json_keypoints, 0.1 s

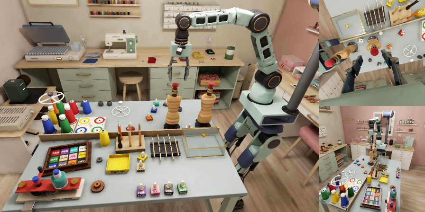R 567 21 1220, 0 0 -100, 100 -1 0, 70. Base. Camera 772 960 1683, -9 -82 -57, -100 10 3
{"arm": {"points": [567.1, 20.4, 1339.7, 522.0, 21.3, 1219.7, 612.4, 20.7, 1219.8]}, "base": [0.0, 0.0, 0.000]}

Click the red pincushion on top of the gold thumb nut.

{"arm": {"points": [530.5, 19.8, 1358.7, 485.3, 20.7, 1238.7, 575.8, 20.1, 1238.7]}, "base": [0.0, -0.1, 0.000]}
